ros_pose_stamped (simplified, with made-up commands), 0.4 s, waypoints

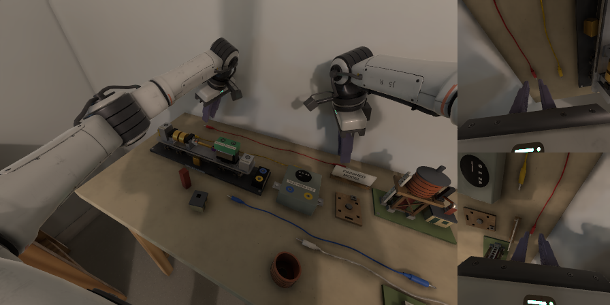R 640 -156 52, 8 -32 -94, 99 11 5, 26. L 692 310 59, 25 35 -90, -93 36 -11, 25. Base. Camera 149 29 412, 70 26 -66, 35 -94 0
right_pose: {position: {x: 0.6398, y: -0.1564, z: 0.0515}, orientation: {x: 0.659, y: 0.733, z: -0.092, w: 0.140}}
right_gripper: {position: 0.0258}
left_pose: {position: {x: 0.6919, y: 0.3101, z: 0.0588}, orientation: {x: -0.560, y: 0.798, z: 0.076, w: 0.208}}
left_gripper: {position: 0.0250}
base: {forward: 0.0000, left: 0.0000, turn_left: 0.000}

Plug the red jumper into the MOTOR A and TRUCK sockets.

right_pose: {position: {x: 0.6393, y: -0.1600, z: 0.0126}, orientation: {x: 0.646, y: 0.745, z: -0.089, w: 0.142}}
left_pose: {position: {x: 0.6946, y: 0.3084, z: 0.0163}, orientation: {x: -0.551, y: 0.802, z: 0.103, w: 0.204}}
